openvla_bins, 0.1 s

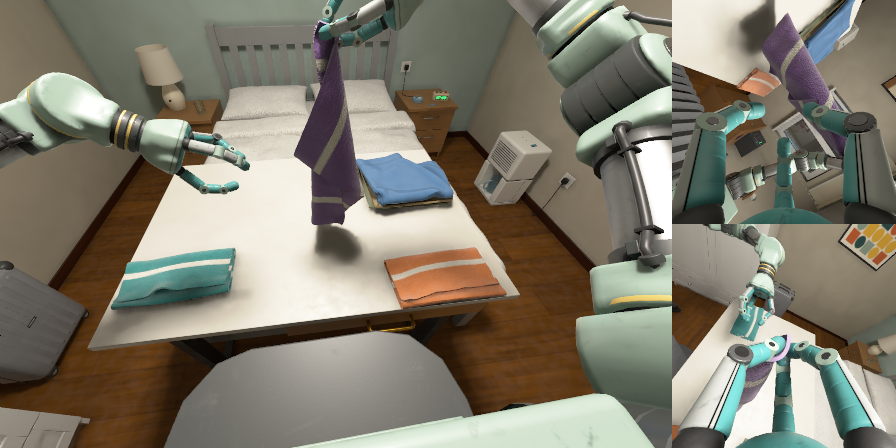R -13 -308 396, -91 34 23, -9 -72 69, 0, tips 0 -7 147, 0 8 144, -7 3 148. L -193 -108 486, 80 23 56, -14 -83 54, 50, tips 0 33 146, 29 -17 146, -29 -16 146. Base. Head -8 48. Camera 1434, 0 -67 -75

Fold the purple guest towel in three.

128 128 128 128 127 127 75 128 128 128 128 128 128 128 128 128 128 127 128 128 128 128 89 128 128 128 128 128 128 128 128 128 128 128 128 128 128
